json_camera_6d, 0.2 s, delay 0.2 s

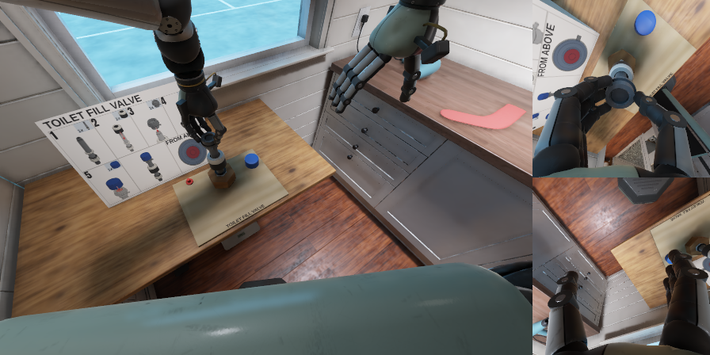R 220 -167 392, 0 57 82, -99 9 -6, 126, tips 0 -75 145, 23 74 147, 0 74 147, -23 74 147. L -161 -118 532, -1 57 82, 87 41 -27, 38, tips 0 27 145, 23 -21 146, 0 -29 147, -23 -21 146. Camera 1437, 0 -57 -82
{"right": {"position": [0.220, -0.167, 0.392], "rotation": [0.107, 0.815, -0.569, -0.994, 0.087, -0.061], "gripper": 0.126, "thumb": [0.000, -0.075, 0.145], "index": [0.023, 0.074, 0.147], "middle": [0.000, 0.074, 0.147], "ring": [-0.023, 0.074, 0.147]}, "left": {"position": [-0.161, -0.118, 0.532], "rotation": [0.493, -0.714, 0.497, 0.870, 0.410, -0.273], "gripper": 0.038, "thumb": [0.000, 0.027, 0.145], "index": [0.023, -0.021, 0.146], "middle": [0.000, -0.029, 0.147], "ring": [-0.023, -0.021, 0.146]}}

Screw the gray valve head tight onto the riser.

{"right": {"position": [0.220, -0.167, 0.392], "rotation": [0.107, 0.815, -0.569, -0.994, 0.087, -0.062], "gripper": 0.126, "thumb": [0.000, -0.075, 0.145], "index": [0.023, 0.074, 0.147], "middle": [0.000, 0.074, 0.147], "ring": [-0.023, 0.074, 0.147]}, "left": {"position": [-0.161, -0.118, 0.532], "rotation": [0.794, -0.496, 0.350, 0.607, 0.660, -0.442], "gripper": 0.023, "thumb": [0.000, 0.021, 0.144], "index": [0.023, -0.021, 0.146], "middle": [0.000, -0.019, 0.145], "ring": [-0.023, -0.022, 0.145]}}
